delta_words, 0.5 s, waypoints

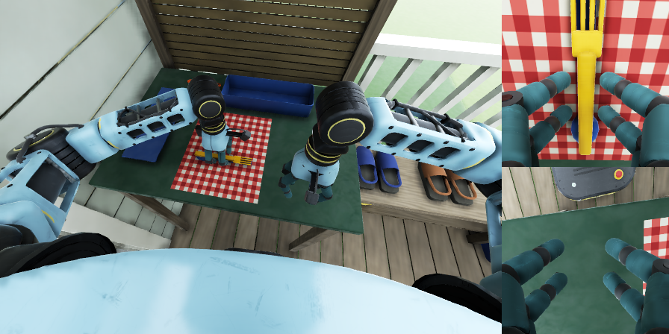R 118 421 167, -4 99 -12, -95 0 30, 36, tips 19 -26 131, 19 26 131, -19 26 131, -19 -26 131. L -90 501 312, 0 100 0, -17 0 -99, 25, tips 19 20 131, 19 -21 131, -19 -21 131, -19 21 131. Base. Head 6 61. Camera 1349, 0 88 48, 100 0 0

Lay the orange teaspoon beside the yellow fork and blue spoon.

R right 0 close 1i500500500m500500500r500500500 L left 13 up 24 away 4 ccw 1 open 6t500503501i500497500m500497500r500503500 B500500500
